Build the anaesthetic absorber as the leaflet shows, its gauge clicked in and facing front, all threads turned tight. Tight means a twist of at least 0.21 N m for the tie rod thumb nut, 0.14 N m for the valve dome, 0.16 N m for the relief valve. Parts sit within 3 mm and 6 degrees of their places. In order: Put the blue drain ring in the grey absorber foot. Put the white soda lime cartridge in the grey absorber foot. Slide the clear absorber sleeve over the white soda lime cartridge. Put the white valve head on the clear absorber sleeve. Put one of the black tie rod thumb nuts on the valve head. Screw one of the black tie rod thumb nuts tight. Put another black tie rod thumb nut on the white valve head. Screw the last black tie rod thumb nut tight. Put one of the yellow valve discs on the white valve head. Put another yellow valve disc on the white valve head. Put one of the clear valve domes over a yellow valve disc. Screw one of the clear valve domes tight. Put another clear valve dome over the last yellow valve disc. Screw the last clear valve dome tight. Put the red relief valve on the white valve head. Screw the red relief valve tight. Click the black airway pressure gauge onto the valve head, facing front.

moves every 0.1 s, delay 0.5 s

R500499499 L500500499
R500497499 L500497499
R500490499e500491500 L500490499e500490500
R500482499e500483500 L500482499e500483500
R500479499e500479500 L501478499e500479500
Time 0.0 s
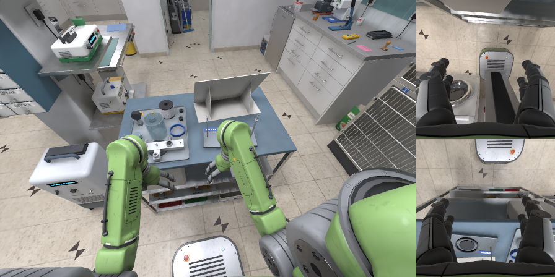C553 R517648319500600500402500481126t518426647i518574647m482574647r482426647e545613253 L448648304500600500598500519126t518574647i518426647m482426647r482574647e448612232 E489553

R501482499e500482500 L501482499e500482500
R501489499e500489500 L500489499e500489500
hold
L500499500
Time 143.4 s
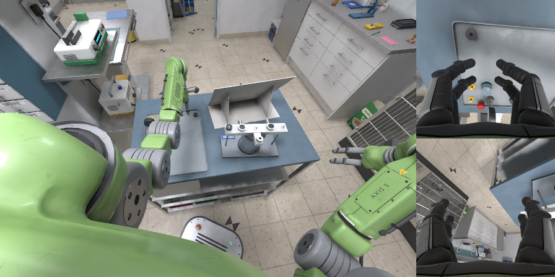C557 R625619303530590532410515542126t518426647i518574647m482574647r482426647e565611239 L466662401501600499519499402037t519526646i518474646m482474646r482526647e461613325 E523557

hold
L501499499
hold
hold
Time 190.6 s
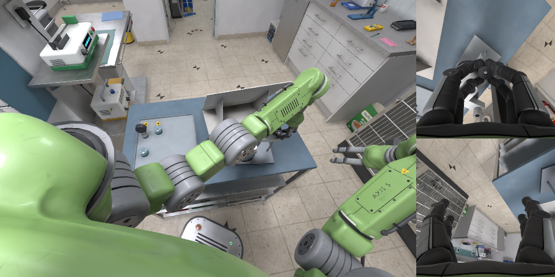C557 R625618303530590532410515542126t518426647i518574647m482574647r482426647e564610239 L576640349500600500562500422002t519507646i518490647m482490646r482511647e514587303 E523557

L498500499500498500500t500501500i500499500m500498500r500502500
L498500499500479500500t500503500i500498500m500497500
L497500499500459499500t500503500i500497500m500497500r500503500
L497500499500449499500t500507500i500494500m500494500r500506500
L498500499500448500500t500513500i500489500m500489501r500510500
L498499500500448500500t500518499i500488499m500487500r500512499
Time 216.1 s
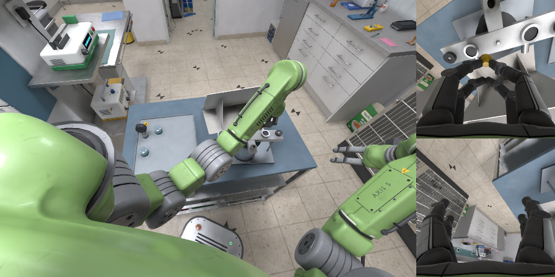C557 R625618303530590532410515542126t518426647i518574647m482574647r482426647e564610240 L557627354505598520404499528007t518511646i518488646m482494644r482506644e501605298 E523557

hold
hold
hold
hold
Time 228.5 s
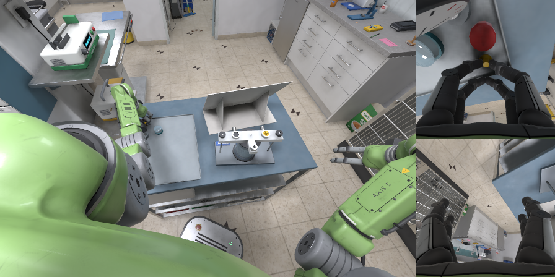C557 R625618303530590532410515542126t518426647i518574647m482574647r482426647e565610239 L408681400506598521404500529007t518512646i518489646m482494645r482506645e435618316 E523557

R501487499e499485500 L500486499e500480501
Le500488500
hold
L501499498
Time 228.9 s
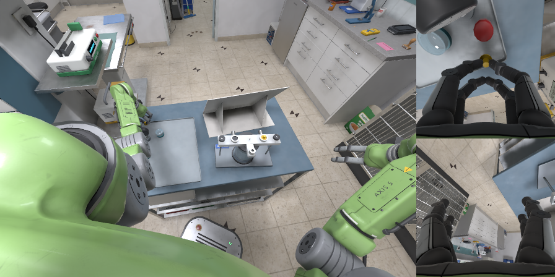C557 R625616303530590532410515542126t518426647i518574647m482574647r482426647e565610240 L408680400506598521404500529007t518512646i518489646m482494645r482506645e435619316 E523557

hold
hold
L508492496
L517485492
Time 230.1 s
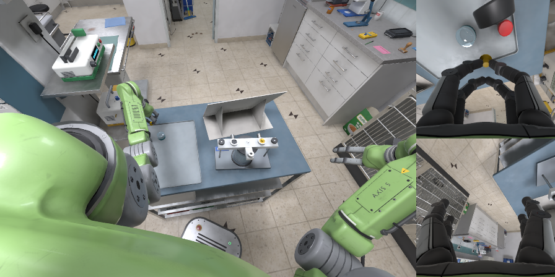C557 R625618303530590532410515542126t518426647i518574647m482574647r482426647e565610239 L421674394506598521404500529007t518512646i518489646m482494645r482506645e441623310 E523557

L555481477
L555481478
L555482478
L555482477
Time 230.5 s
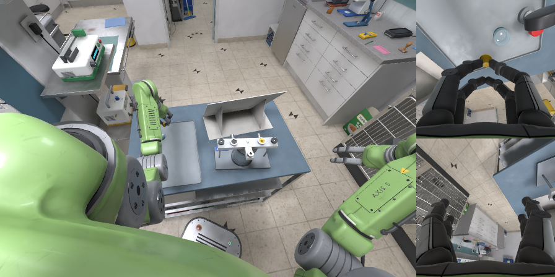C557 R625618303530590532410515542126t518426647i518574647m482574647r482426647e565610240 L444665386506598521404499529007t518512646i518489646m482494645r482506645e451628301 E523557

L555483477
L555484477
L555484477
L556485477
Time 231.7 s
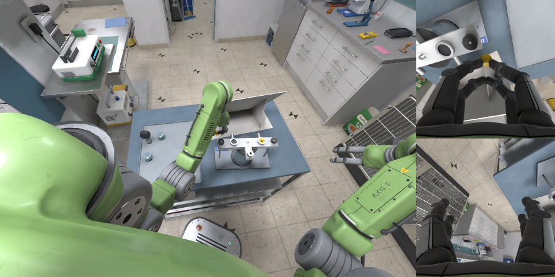C557 R625618304530590532410515542126t518426647i518574647m482574647r482426647e565610240 L513645358506598521404499529007t518512646i518489646m482494645r482506645e473625289 E523557

L502508497
hold
hold
hold
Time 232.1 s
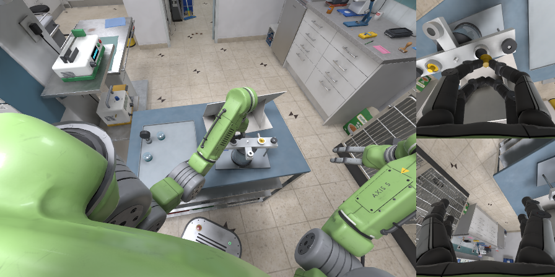C557 R625619304530590532410515542126t518426647i518574647m482574647r482426647e564610240 L529646351506598521404500529007t518512646i518489646m482494645r482506645e481624289 E523557

L499499500
hold
R499499499
hold
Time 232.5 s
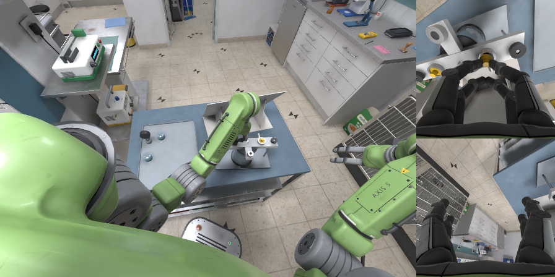C557 R625618303530590532410515542126t518426647i518574647m482574647r482426647e564610240 L531649350506598521404500529007t518512646i518489646m482494645r482506645e482626288 E523557

L499499499
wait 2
L499500500
L498502501500500501500t500491496i500511496
L498504501
L498505500
Re500501501 L499505500e498499498
L499504499
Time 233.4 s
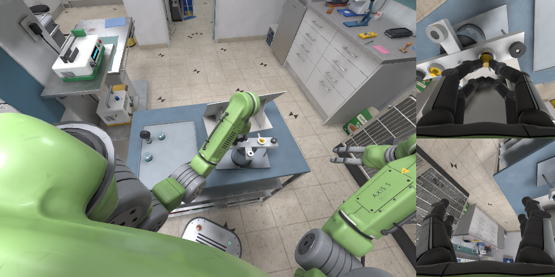C557 R625618303530590532410515542126t518426647i518574647m482574647r482426647e564610240 L531649351506598521404500529007t518512646i518489646m482494645r482506645e482626288 E523557

L499502499
L499502499
hold
L499500499
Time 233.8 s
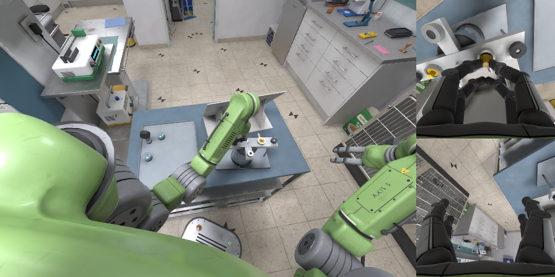C557 R625618303530590532410515542126t518426647i518574647m482574647r482426647e564610240 L531651351505598520404499529007t518511646i518488646m482494645r482506645e482627288 E523557

hold
hold
hold
hold
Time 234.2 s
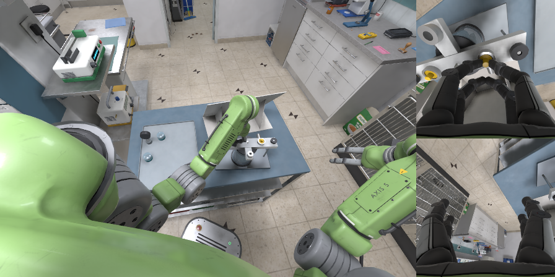C557 R625619303530590532410515542126t518426647i518574647m482574647r482426647e565611240 L531653351505598520404499529007t518511646i518488646m482494645r482506645e481627288 E523557

hold
hold
L497500500
hold
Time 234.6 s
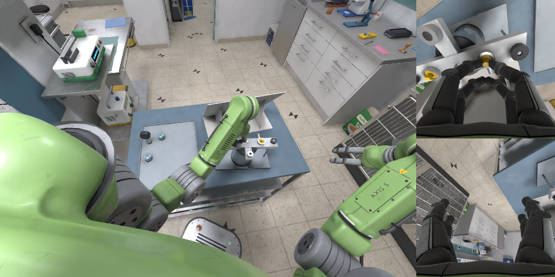C557 R625619303530590532410515542126t518426647i518574647m482574647r482426647e565611240 L531653351505598520404499529007t518511646i518488646m482494645r482506645e481628288 E523557

hold
hold
Lt500496498i500507497m500504498r500496498
Lt500499500i500501500m500501500r500499500
Lt500501500i500499500m500499500r500501500
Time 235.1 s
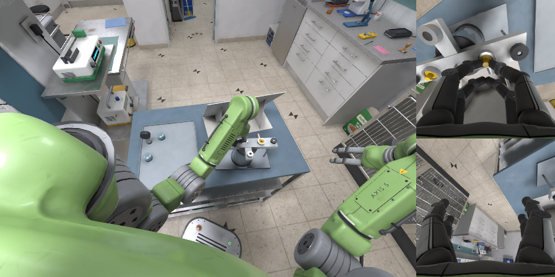C557 R625619303530590532410515542126t518426647i518574647m482574647r482426647e564611240 L530653351505598520404499529007t518511646i518488646m482494645r482506645e481628288 E523557

Lt500502500i500499500m500498500r500502500
Lt500503500i500498500m500498500r500502500
Lt500503500i500498500m500497500r500503500
Lt500506501i500495500m500493501r500507501
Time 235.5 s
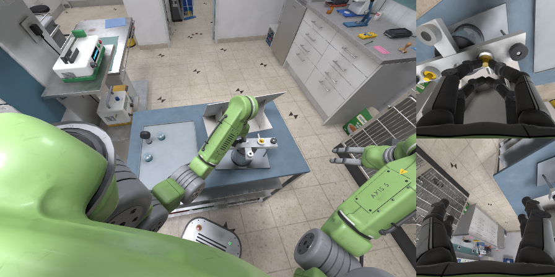C557 R625619303530590532410515542126t518426647i518574647m482574647r482426647e564611240 L530653351505598520404499529008t518511646i518487646m482494645r482506645e481628288 E523557

Lt500507501i500494500m500492501r500508501
Lt500504500i500494500m500493501
Lt500501500i500494501r500504501
Lt500499500i500494501
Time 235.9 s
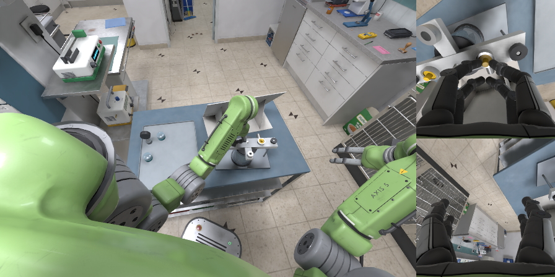C557 R625619303530590532410515542126t518426647i518574647m482574647r482426647e565611240 L530653351505598520404499529012t518513646i518486647m482492645r482508645e481628288 E523557

hold
Lt500499500i500496501r500501500
hold
hold
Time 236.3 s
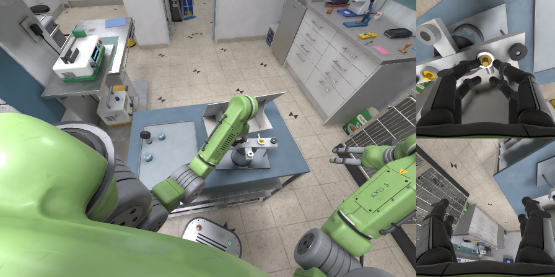C557 R625619303530590532410515542126t518426647i518574647m482574647r482426647e565611240 L530653351505598520404499529021t518519646i518483645m482484646r482516646e481628288 E523557

L496488500t500506500i500491501m500493500r500506500
L490478502500498500500t500511500i500484501m500488500r500512500
L477476506499493499500t500512500i500489500m500487500r500512500
L463483510498487498500i500496500
L450494515497481497500t500503500r500504500
L442505518496475497500
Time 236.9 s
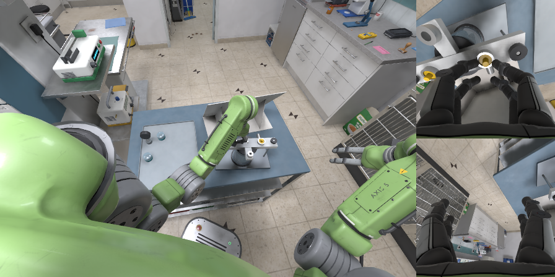C557 R625619303530590532410515542126t518426647i518574647m482574647r482426647e565611240 L530653351505598520404499529023t518518646i518479646m482483646r482518646e481628288 E523557

L440513519496471496500
L441518518496468496500
L441521518495465496500
L442522517495464497500
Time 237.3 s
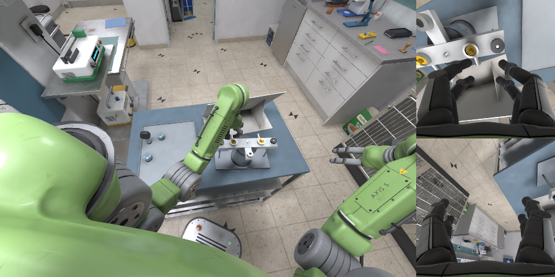C557 R625619303530590532410515542126t518426647i518574647m482574647r482426647e564611240 L519645355505598519401502516047t518531647i518468647m482470646r482530646e478623289 E523557

L443523517495463498500
L444525516495462498500
L444526517496462498500
L444526517496463499500
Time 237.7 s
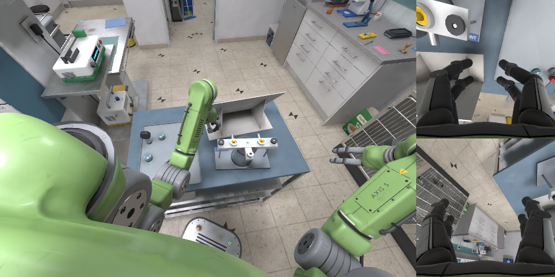C557 R625619303530590532410515542126t518426647i518574647m482574647r482426647e565611240 L495651363504599515404508473047t518531647i518469647m482469646r482531646e470626290 E523557

L444526517496465500500
L445526516497467500500
L447527516498471500500
L449527515498474501500
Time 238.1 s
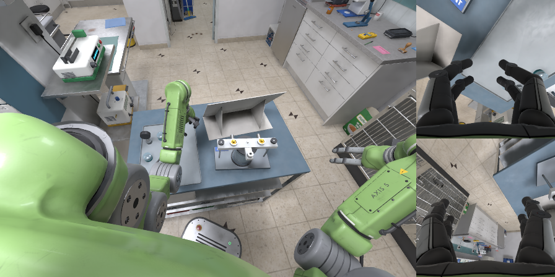C557 R625619303530590532410515542126t518426647i518574647m482574647r482426647e565611240 L470661370502600508433508426047t518531647i518469647m482469646r482531646e463631295 E523557

L456524513498480501500
L465521511499486501500
L477518507501493501500
L486514504501497501500
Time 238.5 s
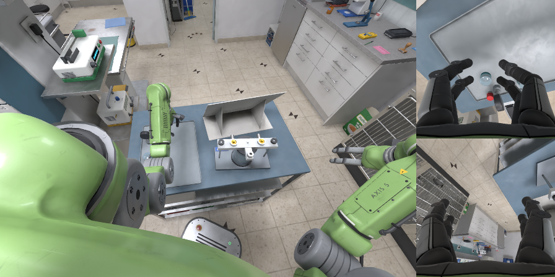C557 R625619303530590532410515542126t518426647i518574647m482574647r482426647e565611239 L447673377501600503477503403047t518531647i518469647m482469646r482531646e455633301 E523557

L494507501
hold
L501500499
hold
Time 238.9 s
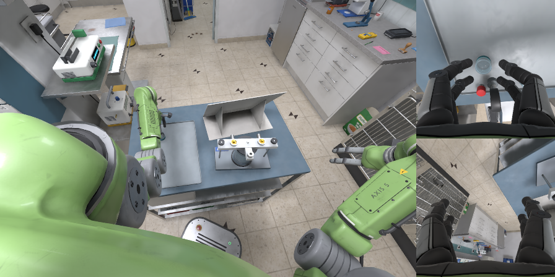C557 R625619303530590532410515542126t518426647i518574647m482574647r482426647e565611239 L430683382501600499503499400047t518531647i518469647m482469646r482531646e448630308 E523557

hold
hold
hold
hold
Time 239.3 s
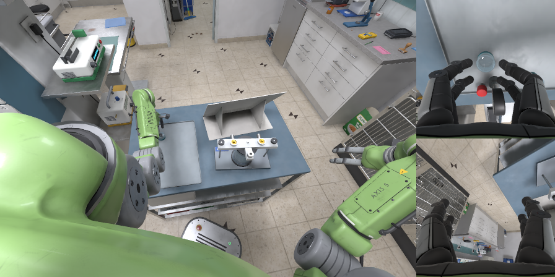C557 R625619303530590532410515542126t518426647i518574647m482574647r482426647e565611239 L427686383500600500505500400047t518531647i518469647m482469646r482531646e446630309 E523557

L502498498
hold
L501499499
hold
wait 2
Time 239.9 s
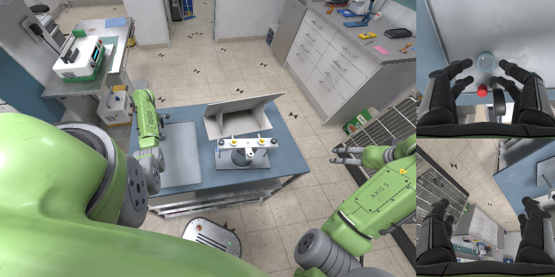C557 R625619303530590532410515542126t518426647i518574647m482574647r482426647e565611240 L427686383500600500504500400047t518531647i518469647m482469646r482531646e447630309 E523557

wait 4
L500507498
L500515498
L500518498
L500514499
L500512498
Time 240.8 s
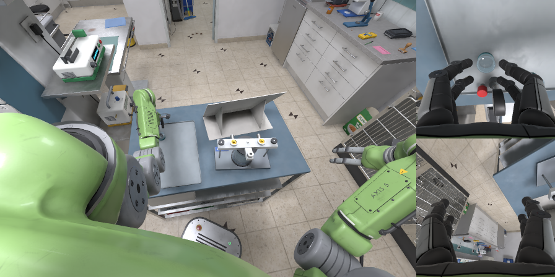C557 R625619303530590532410515542126t518426647i518574647m482574647r482426647e565611240 L428686383500600500504500400047t518531647i518469647m482469646r482531646e447630308 E523557

L500508499
L500506499
L500503499
hold
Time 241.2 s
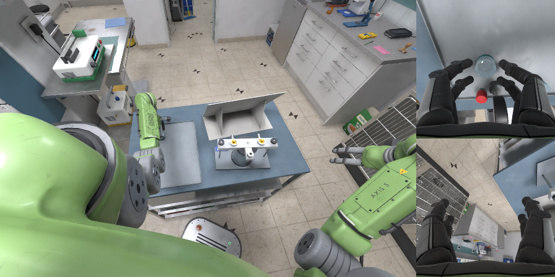C557 R625619303530590532410515542126t518426647i518574647m482574647r482426647e565611240 L428692383500600500504500400047t518531647i518469647m482469646r482531646e447630308 E523557

L500500499
Lt500497500i500503500m500502500r500497500
Lt500492500i500509500m500508500r500492500
Lt500489500i500512500m500511500r500489500
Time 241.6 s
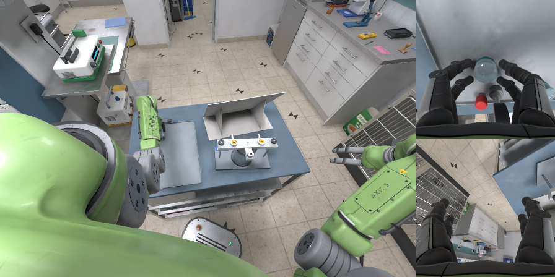C557 R625619303530590532410515542126t518426647i518574647m482574647r482426647e565611240 L428696383500600500504500400047t518531647i518469647m482469646r482531646e447630308 E523557

Lt500499500i500502500m500502500r500498500
Lt500494498i500509497m500508498r500491497
Lt500497500i500501500m500503500r500499500
Li500499500r500501500
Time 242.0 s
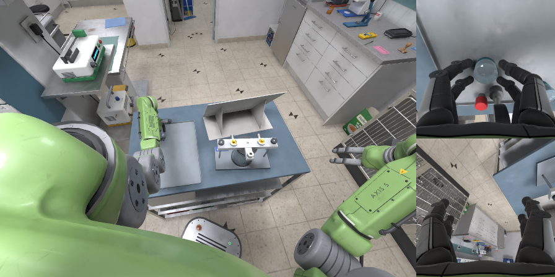C557 R625619303530590532410515542126t518426647i518574647m482574647r482426647e565611240 L428696383500600500504500400044t518529647i518470647m482469646r482529646e447630308 E523557

Lt500499499i500504499m500503499r500496499
Lt500494497i500514495m500511496r500487496
Lt500489495i500521492m500518493r500481493
Lt500488496i500519493
